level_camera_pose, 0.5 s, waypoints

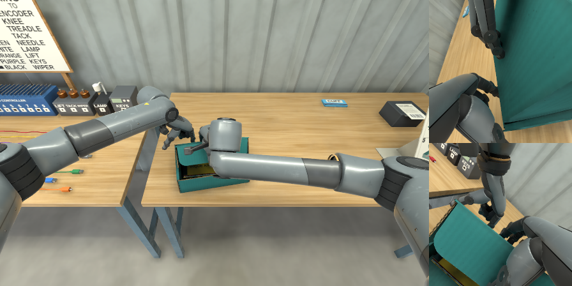R -21 498 448, -3 99 10, -23 -10 97, 88, tips 17 -5 124, 28 99 124, 6 99 124, -17 96 121. L -131 549 528, -24 97 -4, -84 -22 -50, 67, tips 16 13 122, 28 -97 126, 6 -44 75, -13 -40 67. Base. Head 0 46. Camera 628, 0 72 70, 100 0 0
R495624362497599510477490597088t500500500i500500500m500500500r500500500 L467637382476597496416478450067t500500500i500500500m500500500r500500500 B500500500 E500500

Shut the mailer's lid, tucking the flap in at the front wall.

R495629360499600506476494597070t500505501i500494502m500497500r500499500 L467638382476597496416477450066i500502500r500500499
